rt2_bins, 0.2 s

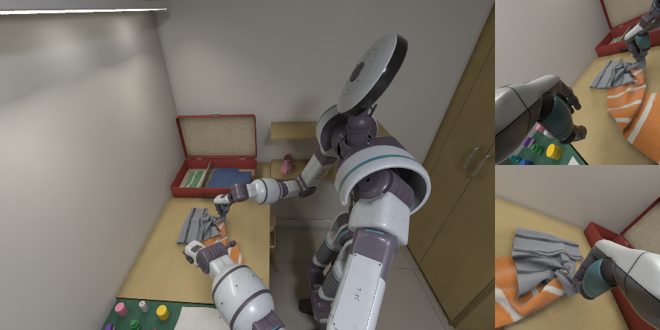R 598 -184 84, 7 -5 -100, 84 -54 8, 0, tips 20 50 153, 26 62 154, 6 59 154. L 625 185 178, 14 -10 -98, -80 57 -17, 40, tips 21 -28 153, 30 -88 154, 6 -88 154. Base. Camera 326 744 1056, 9 -82 -56, -100 -8 -6

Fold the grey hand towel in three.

0 123 118 125 127 128 150 255 128 128 128 128 128 128 128 128 128 128 128 128 128 128 128 170 128 128 128 128 128 128 128 128 128 128 128 128
